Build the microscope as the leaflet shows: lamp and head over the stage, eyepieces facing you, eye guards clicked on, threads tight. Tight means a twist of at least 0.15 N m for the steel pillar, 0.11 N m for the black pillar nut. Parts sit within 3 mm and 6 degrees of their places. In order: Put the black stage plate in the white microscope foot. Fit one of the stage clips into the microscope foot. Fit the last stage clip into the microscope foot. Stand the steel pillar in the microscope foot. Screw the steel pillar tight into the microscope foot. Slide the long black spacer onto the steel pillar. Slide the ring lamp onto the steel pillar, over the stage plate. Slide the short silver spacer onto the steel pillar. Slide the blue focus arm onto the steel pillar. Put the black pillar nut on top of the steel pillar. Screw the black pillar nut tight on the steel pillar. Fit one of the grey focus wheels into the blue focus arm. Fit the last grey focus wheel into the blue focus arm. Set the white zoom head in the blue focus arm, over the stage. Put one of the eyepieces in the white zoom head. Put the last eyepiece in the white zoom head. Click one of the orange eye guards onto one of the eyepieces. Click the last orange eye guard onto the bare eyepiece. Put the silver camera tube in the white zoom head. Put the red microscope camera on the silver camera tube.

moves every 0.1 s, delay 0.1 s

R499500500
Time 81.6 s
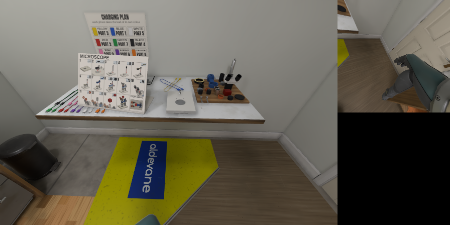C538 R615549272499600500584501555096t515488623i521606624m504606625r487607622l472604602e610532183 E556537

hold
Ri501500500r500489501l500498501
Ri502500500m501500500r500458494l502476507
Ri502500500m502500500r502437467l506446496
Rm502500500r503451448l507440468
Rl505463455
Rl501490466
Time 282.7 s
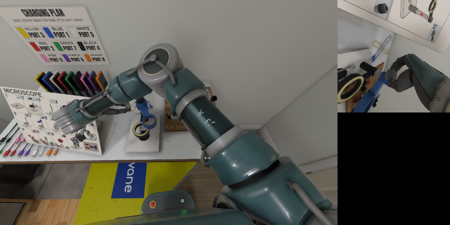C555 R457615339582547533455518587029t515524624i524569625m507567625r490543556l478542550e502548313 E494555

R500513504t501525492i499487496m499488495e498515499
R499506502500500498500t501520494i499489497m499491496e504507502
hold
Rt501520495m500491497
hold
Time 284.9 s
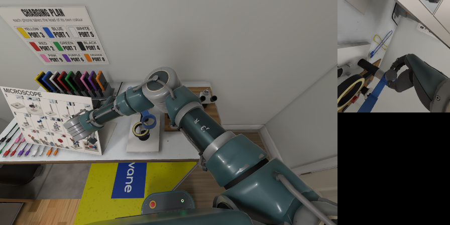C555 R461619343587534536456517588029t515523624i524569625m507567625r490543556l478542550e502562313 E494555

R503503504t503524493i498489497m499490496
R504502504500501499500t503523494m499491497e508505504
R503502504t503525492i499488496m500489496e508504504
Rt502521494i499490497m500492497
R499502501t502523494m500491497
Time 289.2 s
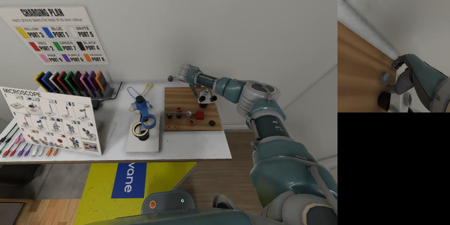C555 R550643394540591485533501594056t515511624i524582625m506582625r490540566l479539559e573577316 E494555

hold
hold
hold
R502508499t500505500i500495500m500495500
R505515498
R508520498t500505500i500495500
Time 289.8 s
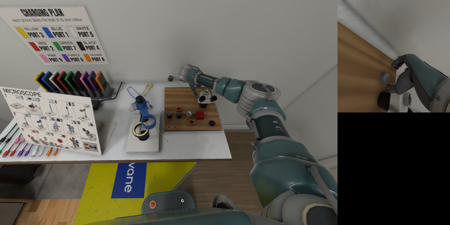C555 R551644393540591485533501594051t515513624i524579625m506580625r490540566l479539559e573578315 E494555

R508520498t500504500i500495500m500496500
R506518498t500504500i500495500m500496500
R504513499t500504500i500495500m500496500
R502508500t500504500i500496500m500496500
Rt500504500i500495500m500496500
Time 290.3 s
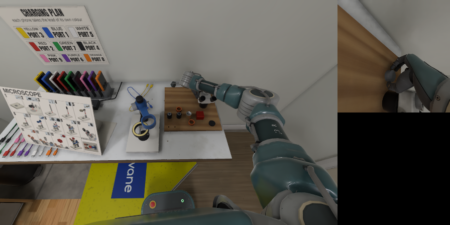C555 R555652392540591485533501594039t515519625i524572625m506574625r490540566l479539559e574581314 E494555

Rt500505500i500496500m500496500
Rt500501500i500495500m500496500
Ri499500500m500499501
Rt501511498i499495499m500497499r500500499l500500499
Rt502523494i499490497m500492497r500500497l500500497
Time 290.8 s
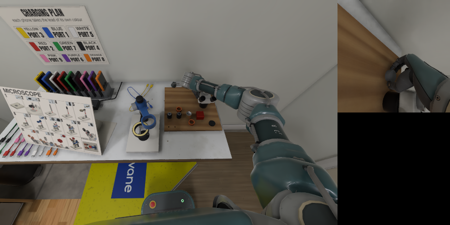C555 R555652392540591486533500594033t515522625i523569626m506570626r490540565l479539559e574581314 E494555

Rt503530490i499486496m500488495
Ri499485496m500487495r500500497l501500497
Ri498484496m499486495r500500497
R499501501l501501498
R497493503r500500497l500500498
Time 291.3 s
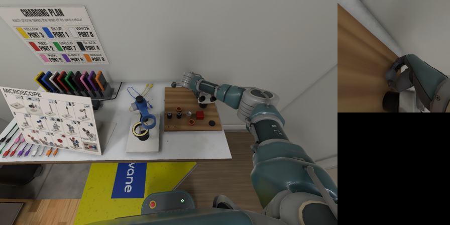C555 R555652392540591486533500594029t515525624i524569625m506569625r491540561l479539555e574581314 E494555

R495482506t502524493i498486496m500487495l500500498
R489465508499500503500t501519495i498489497m500490496r499501497l500500498e504482504
R483454507497499507500l500501498e506475505
R475449502494497514500t502521494i499488497e510474503
R468452494491495521500t502520495i499489497r500501499l500501499
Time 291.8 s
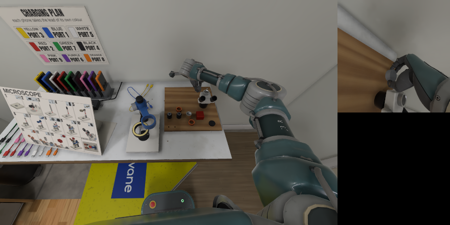C555 R549636395533593483532506595030t515524624i524569625m505569625r490541557l479540552e575574316 E494555

R461460485489494528500t502521494i499488497l500501499
R456470478488493533500t502524493i498487496m500489496r500501499
R454481472488492536500t502527492i498486496m500487496r500501499
R454490469489492537500t503528491i498485496m500487495r500501499
R454497466491493538500e521522482
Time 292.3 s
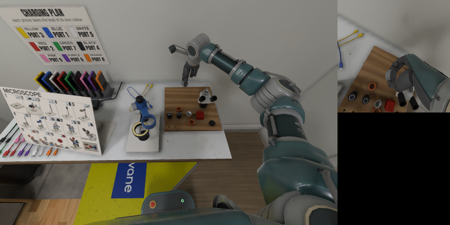C555 R523617381476590464503538592029t514525624i524568625m506569625r490542556l478542551e584573312 E494555

R453501464492494538500
R453506463493495538500
R453509464494496537500
R458510467496498533500
R464510473497499527500
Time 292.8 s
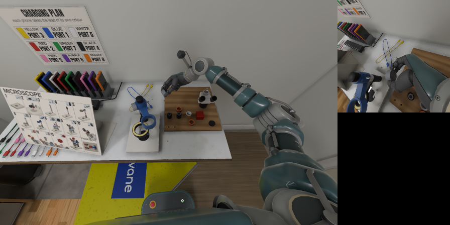C555 R497617362431554452468537587029t514525624i525568625m506569625r490543556l478542551e589592300 E494555

R473508481498500518500
R481506489498500509500t503525492i497487496m500488495
R490504495499500504500t503522494i497489497m500490497
Rt503520495i498490497m500491497
hold
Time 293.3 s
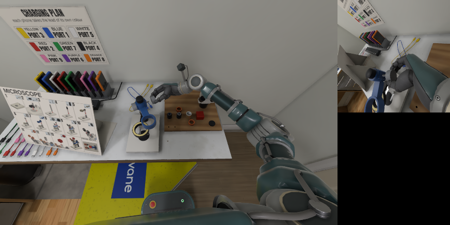C555 R488619356423540451462533586029t514524624i524568625m506569625r490543556l478542551e587599296 E494555

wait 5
R499502500
hold
R499502501
hold
R496502500
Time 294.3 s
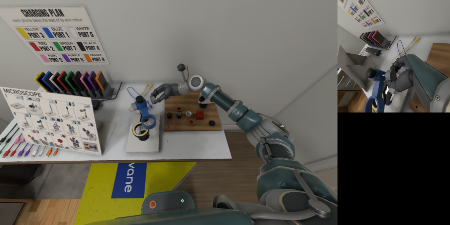C555 R488619355422540451462533586030t515524624i524568625m506569625r490543556l478542551e588599296 E494555

R491502498499500502500
R489502496
R490502497499500501500
R492502498
hold
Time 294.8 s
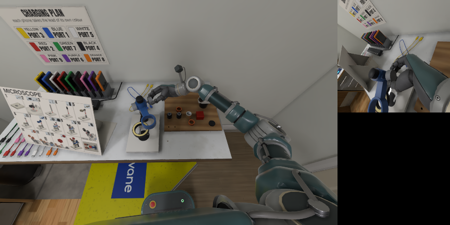C555 R484619354422537450461533586030t515524624i524568625m506569625r490543556l478542551e586601296 E494555

hold
hold
R497502500e504497500
R494502499500500499500
R494502498
R495502499
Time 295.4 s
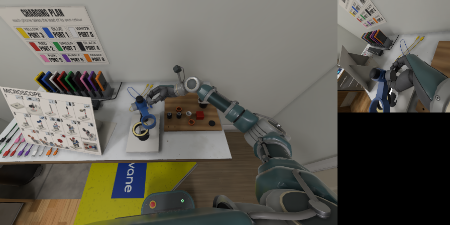C555 R483619353422537450461533586030t515524624i524568625m506569625r490543556l478542551e586600297 E494555

R496502500
R497502500t501522494i498488497m500490496
Rt502525493i498487497m500489496
Rt502523494i498488497
Rt501515496i499492498m500493498
R497502500t500505499i500497499m500498499
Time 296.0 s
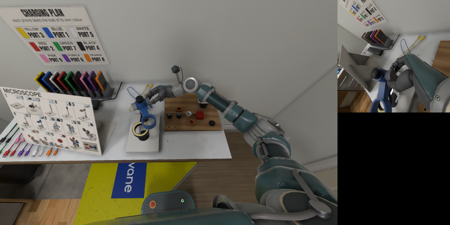C555 R482619353422538450461533586029t515524624i524568626m506569625r490543556l478542551e585600297 E494555

R496502500t500499500i500501500m500501500
Rt500499500i500501500m500501500
Rt500499500i500502500m500502500
Rt500498500i500503500m500502500
R499501501t500495500i499506500m500505500r500499501l500499501
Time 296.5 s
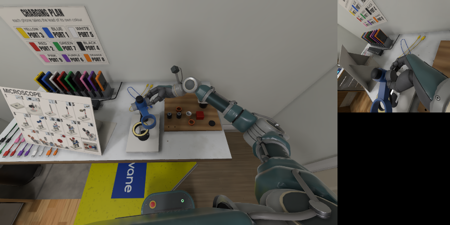C555 R481619352422538450461533586035t515521625i524570625m506571625r490543556l478542551e585600297 E494555

R506499505t500495500i499506500m500505500r500497503
R512494509m500504500r500498506l501498505
R514485510t500499500l501499504
R511476509r500500503
R504472504r500500502l500500502
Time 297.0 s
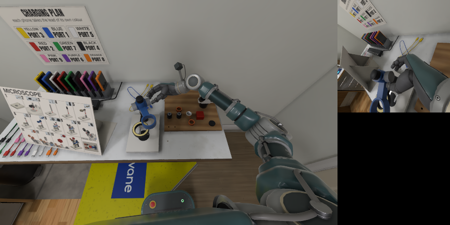C555 R485615355422538450461533586045t515516625i523577625m506576625r490540561l479539555e587598297 E494555

R497473499r500500502
R495480498500499500500r500500502l500500502
R496487500r500500502l500500502
R497494500r500500502
Rl500500501
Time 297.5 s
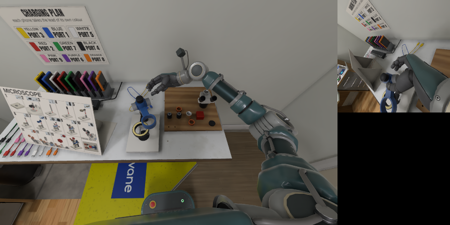C555 R486603355422538450461533586045t515516625i523577625m506577625r490540564l478539558e588594300 E494555

R499502501l501500501
hold
hold
hold
B497498500
B487493502
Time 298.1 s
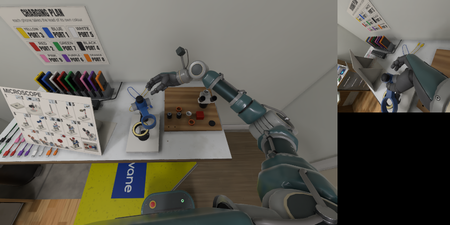C555 R486602355422538450461533586045t515516625i523577625m506577625r490540566l479539559e588593300 E494555

B472486503
B459480505
B449474511
B447472511
B452476504
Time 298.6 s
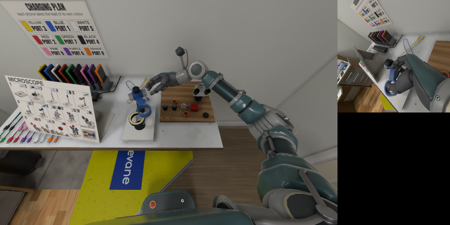C555 R486602355422538450461533586045t515516625i523577625m506577625r490540566l479539559e590593299 E494555

B461481502
B472487502
B486494501
hold
hold
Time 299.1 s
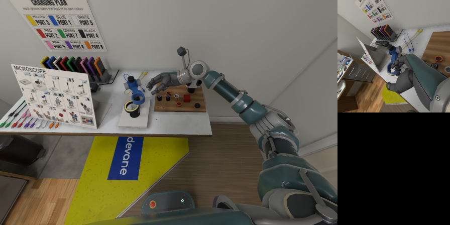C555 R487602355422538450461533586045t515516625i523577625m506577625r490540566l479539559e590593300 E494555

hold
hold
hold
hold
hold
hold
